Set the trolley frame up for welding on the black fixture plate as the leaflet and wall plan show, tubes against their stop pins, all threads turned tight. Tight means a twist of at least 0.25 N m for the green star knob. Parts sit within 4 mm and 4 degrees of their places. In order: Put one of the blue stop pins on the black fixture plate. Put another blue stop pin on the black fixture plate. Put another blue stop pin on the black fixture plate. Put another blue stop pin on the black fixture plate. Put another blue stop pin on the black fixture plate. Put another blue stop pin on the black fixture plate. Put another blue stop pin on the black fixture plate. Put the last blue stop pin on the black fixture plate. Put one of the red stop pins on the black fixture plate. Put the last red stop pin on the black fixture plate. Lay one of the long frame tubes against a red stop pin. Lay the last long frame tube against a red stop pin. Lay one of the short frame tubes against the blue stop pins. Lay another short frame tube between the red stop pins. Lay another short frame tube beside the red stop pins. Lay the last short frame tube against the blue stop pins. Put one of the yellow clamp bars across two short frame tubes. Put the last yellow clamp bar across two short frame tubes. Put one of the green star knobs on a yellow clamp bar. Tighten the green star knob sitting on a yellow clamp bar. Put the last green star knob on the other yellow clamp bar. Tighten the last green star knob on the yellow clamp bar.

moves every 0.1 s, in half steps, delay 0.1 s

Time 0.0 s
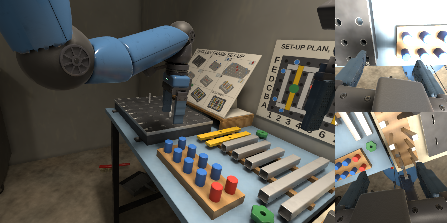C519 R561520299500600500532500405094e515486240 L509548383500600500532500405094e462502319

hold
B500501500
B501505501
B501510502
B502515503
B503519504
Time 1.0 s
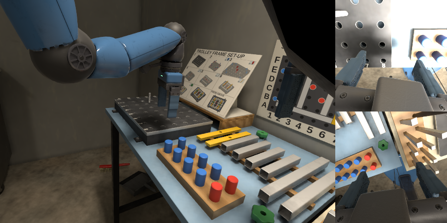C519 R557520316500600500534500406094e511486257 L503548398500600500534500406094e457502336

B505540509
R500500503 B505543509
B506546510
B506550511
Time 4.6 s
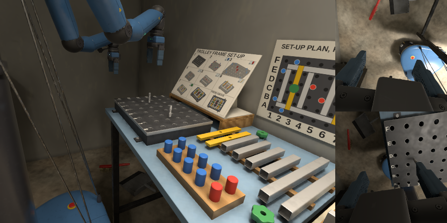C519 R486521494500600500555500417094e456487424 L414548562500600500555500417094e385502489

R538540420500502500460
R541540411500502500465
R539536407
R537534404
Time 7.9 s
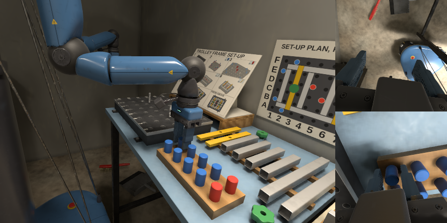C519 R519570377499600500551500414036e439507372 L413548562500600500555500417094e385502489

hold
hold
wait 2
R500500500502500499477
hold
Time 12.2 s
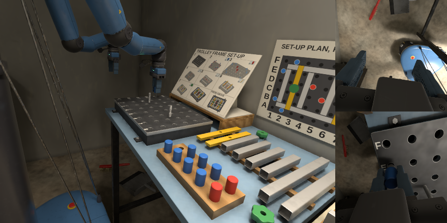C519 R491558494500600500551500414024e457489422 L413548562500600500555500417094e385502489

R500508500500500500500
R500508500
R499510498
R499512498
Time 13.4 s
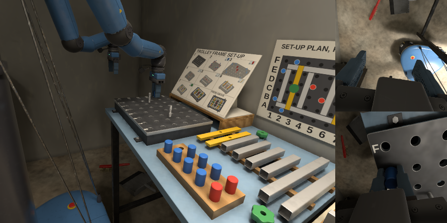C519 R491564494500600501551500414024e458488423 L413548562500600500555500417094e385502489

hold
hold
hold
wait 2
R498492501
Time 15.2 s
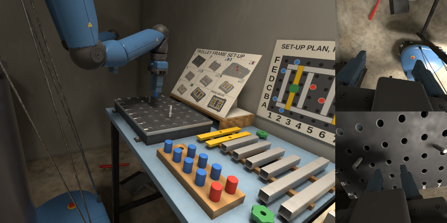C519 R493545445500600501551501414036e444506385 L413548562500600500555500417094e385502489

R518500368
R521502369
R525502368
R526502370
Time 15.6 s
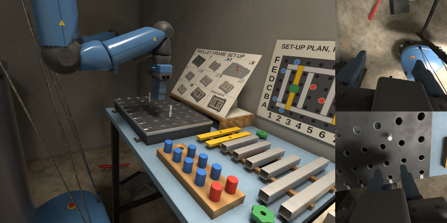C519 R497545413500600501551501414036e431507371 L413548562500600500555500417094e385502489

R529506370
R530512372
R531530376
R532548388
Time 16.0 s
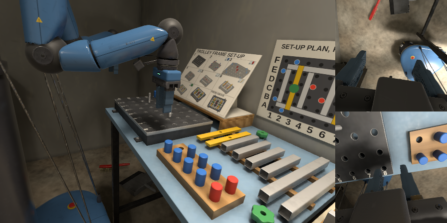C519 R504547385500600501551501414036e427507371 L413548562500600500555500417094e385502489

R522558422
R512558459
R505538484
hold
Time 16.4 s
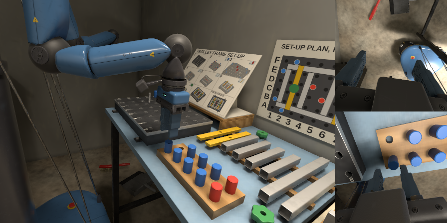C519 R507558371500600501551501414036e428507372 L414548562500600500555500417094e385502489

hold
hold
R502524499
R503548500
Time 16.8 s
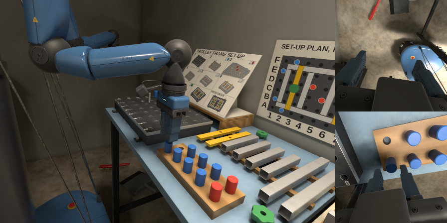C519 R508559371500600500551500414036e428507372 L413548562500600500555500417094e385502489

R501552502
R500544500
R500526500
hold
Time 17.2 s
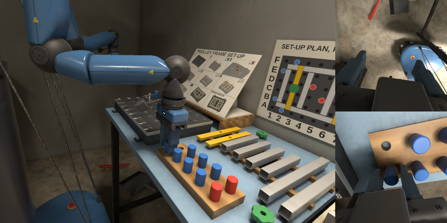C519 R508570371500600500551500414036e428507372 L414548562500600500555500417094e385502489

hold
hold
R499498498500500500477
hold
R500500500
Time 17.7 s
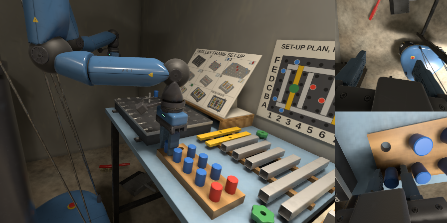C519 R508571370500600500551500414036e428507372 L413548562500600500555500417094e385502489

hold
hold
hold
R500496500
R500474500
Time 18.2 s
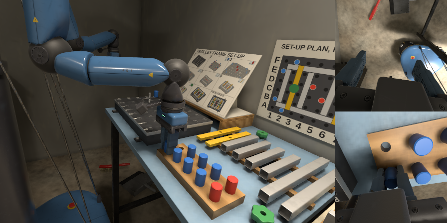C519 R508571371500600500551500414024e428507372 L413548562500600500555500417094e385502489

R498450504
R488432524
R476428549
R461452583
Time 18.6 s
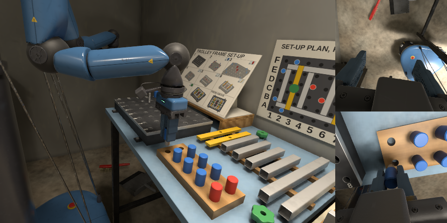C519 R506559374501600500551500414024e427507372 L414548562500600500555500417094e385502489

R448482609
R444498617
R443500618
R444500620
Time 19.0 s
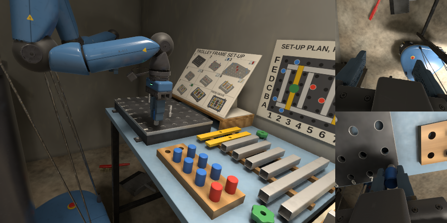C519 R494555401501600499551499414024e422506366 L413548562500600500555500417094e385502489

R444502620
R444502620
R444500620
R442500621
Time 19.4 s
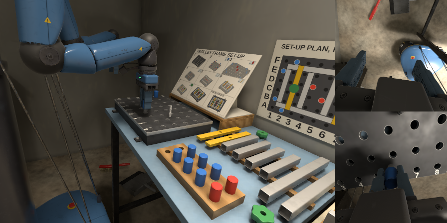C519 R481555427501600499551499414024e430507367 L414548562500600500555500417094e385502489

R442500621
R444498620
R444498620
R444500620
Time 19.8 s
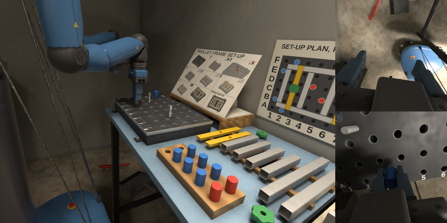C519 R470555450501600499551499414024e436507377 L413548562500600500555500417094e385502489

R446500616501500502500
R457508593
R470516564
R485510533
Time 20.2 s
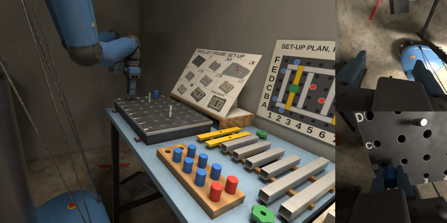C519 R459557474500600499551499414024e440504397 L413548563500600500555500417094e385502489

R497502510
hold
hold
hold
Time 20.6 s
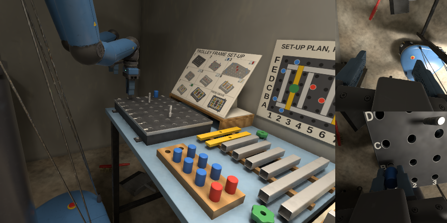C519 R459558475500600500551500414024e440503398 L413548562500600500555500417094e385502489

R500500500
R500504500
R499508498
R499508498
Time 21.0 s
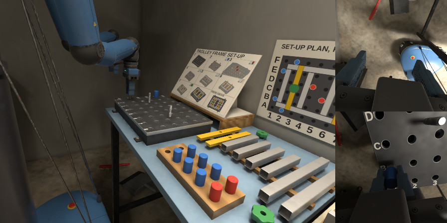C519 R459559475500600500551500414024e440503398 L413548562500600500555500417094e385502489

R499508498
R500512497
R500512497
R502510499
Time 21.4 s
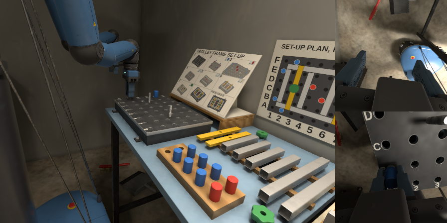C519 R458561475500600500551500414024e440503397 L413548562500600500555500417094e385502489

R502510499
R500510497
R500510497
R500508497
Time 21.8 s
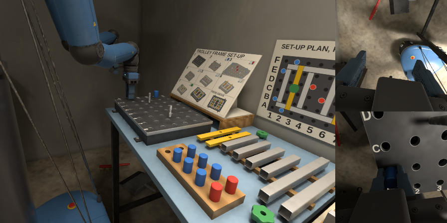C519 R458563475500600500551500414024e440503397 L413548562500600500555500417094e385502489

hold
hold
R500498500
hold
hold
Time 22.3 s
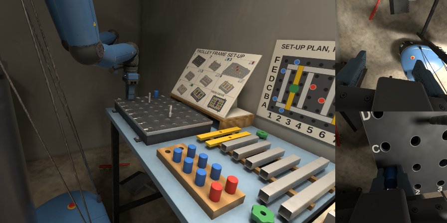C519 R458564475500600500551500414024e440503397 L413548562500600500555500417094e385502489

hold
R502500499500500500512
hold
R502502499
hold
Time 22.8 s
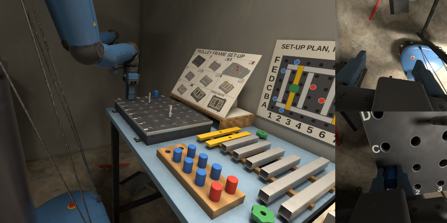C519 R458564475500600500551500414024e440503398 L413548562500600500555500417094e385502489

hold
hold
R497492500
R497468500
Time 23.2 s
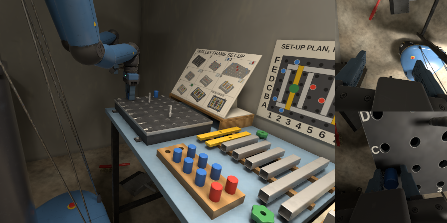C519 R459564475500600500551500414036e440503398 L414548562500600500555500417094e385502489

R502442496
R513416481
R525412457
R543442427
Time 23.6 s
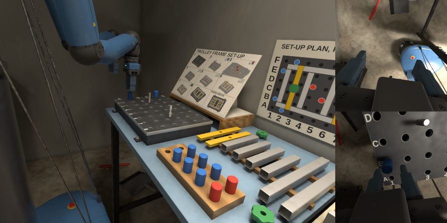C519 R460549472500600500551500414036e440504397 L413548562500600500555500417094e385502489

R559474405
R564492394
R566500393
R566502393
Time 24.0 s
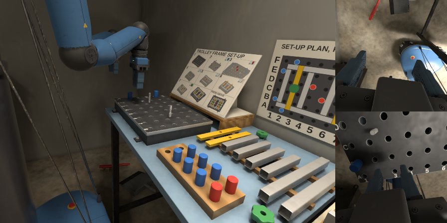C519 R473544451499600500551501414036e440506384 L414548562500600500555500417094e385502489

R566502393
R566502393
R566500393
R566500393
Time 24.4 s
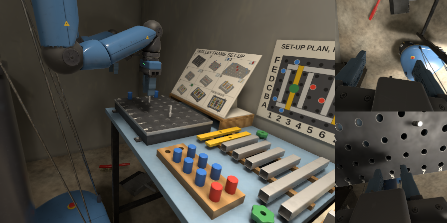C519 R489544425499600501551501414036e434507372 L413548562500600500555500417094e385502489

R566502393
R566502393
R566502393
R566502393
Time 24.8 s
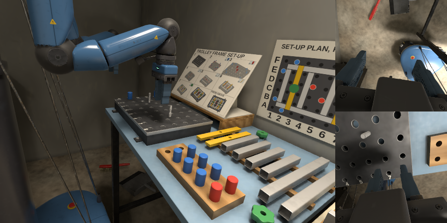C519 R503544402499600501551501414036e433507372 L413548562500600500555500417094e385502489

R566504393
R566512393
R565522396
R560540402
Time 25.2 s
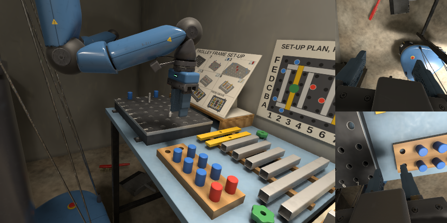C519 R518546379499600501551501414036e441507373 L413548562500600500555500417094e385502489

R551556416
R533560447
R516552474
R503528490
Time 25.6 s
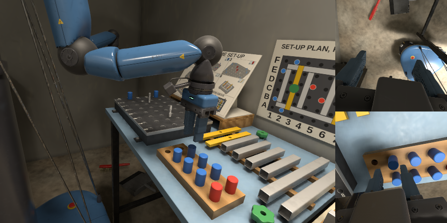C519 R525557367499600500551501414036e446506371 L414548562500600500555500417094e385502489

R499508498
R500500500
hold
R502508499
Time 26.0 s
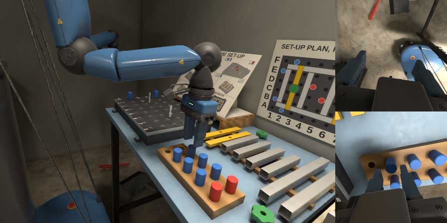C519 R525559366500600500551500414036e446506371 L413548562500600500555500417094e385502489

R503530500
R501548502
R500550500
R500540500
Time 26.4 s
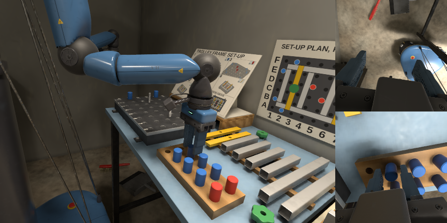C519 R525568366500600500551500414036e446506371 L413548562500600500555500417094e385502489

R500520500
hold
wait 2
R497500500500500500477
hold
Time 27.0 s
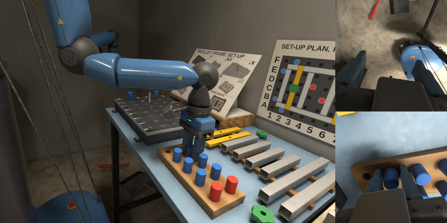C519 R526571366500600500551500414036e446506371 L413548562500600500555500417094e385502489

R500500500
hold
hold
hold
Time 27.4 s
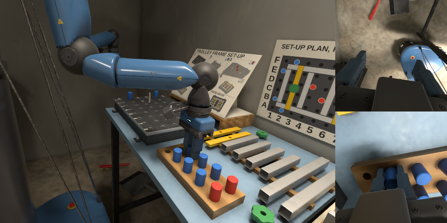C519 R525571366500600500551500414024e446506371 L413548562500600500555500417094e385502489

R500498500
R500480500
R500456500
R499434516
R499422540
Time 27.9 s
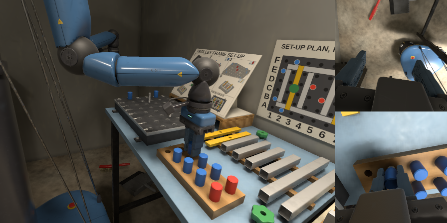C519 R525566366500600500551500414024e446507371 L414548562500600500555500417094e385502489

R500438574
R500468606
R498490623
R495498630
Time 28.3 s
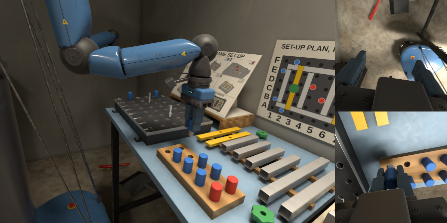C519 R525554382500600499551499414024e447506373 L413548562500600500555500417094e385502489

R492500629
R490500629
R487498628
R485498629
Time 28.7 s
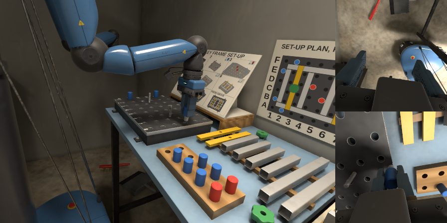C519 R524554410500600499551499414024e451505379 L414548562500600500555500417094e385502489

R484500628
R481500627
R480498628
R477498628
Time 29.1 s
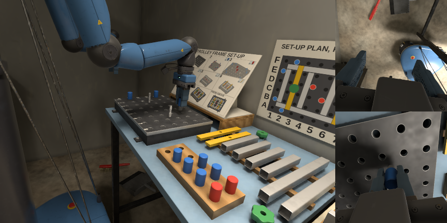C519 R519554442500600499551499414024e459501394 L414548562500600500555500417094e385502489

R473498626
R470498626
R470498626
R467500625
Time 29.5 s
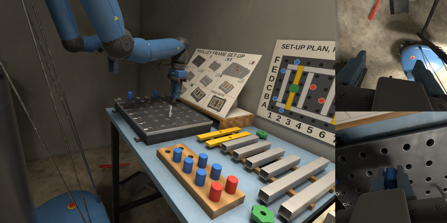C519 R514554466500600499551499414024e463496406 L414548562500600500555500417094e385502489

R472510602
R481520569
R490518537
hold
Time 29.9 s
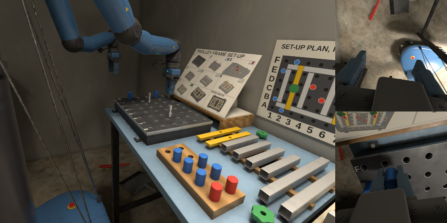C519 R508557488500600499551499414024e466485422 L413548563500600500555500417094e385502489

R500500500
R500500497502498499500
hold
R500498500500500500500
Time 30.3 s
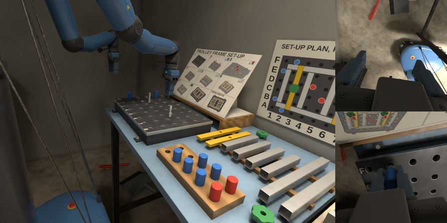C519 R508558490500600500551500414024e466484423 L414548562500600500555500417094e385502489

R498500501
R500502503
R500504503
R500508500
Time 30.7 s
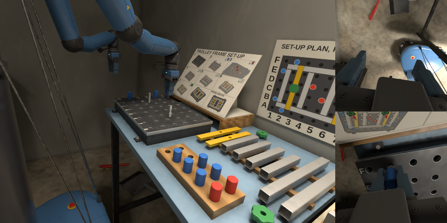C519 R508558490500600500551500414024e466484424 L413548562500600500555500417094e385502489

R499510498
R499508498
R499508498
R500510500
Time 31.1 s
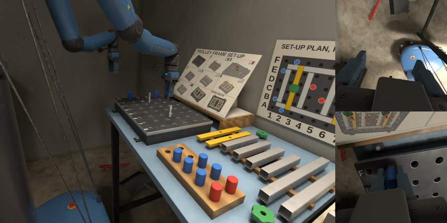C519 R508560490500600500551500414024e466484424 L414548562500600500555500417094e385502489

R500510500
R500508500
R500508500
R500508500
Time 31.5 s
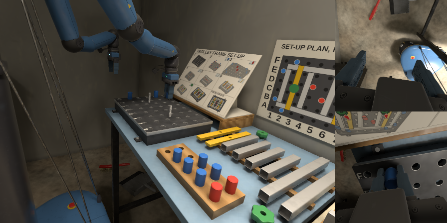C519 R508563490500600500551500414024e467482425 L414548562500600500555500417094e385502489

R500504500
hold
R499500498
hold
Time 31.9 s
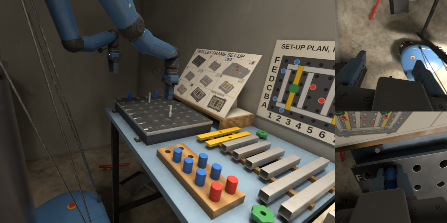C519 R508564490500600500551500414024e467482425 L413548562500600500555500417094e385502489

hold
R499502498500500500512
R499500498
hold
hold
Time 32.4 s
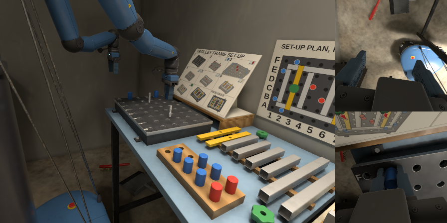C519 R508564490500600500551500414025e467482425 L413548562500600500555500417094e385502489

hold
hold
R500492500
R500470500
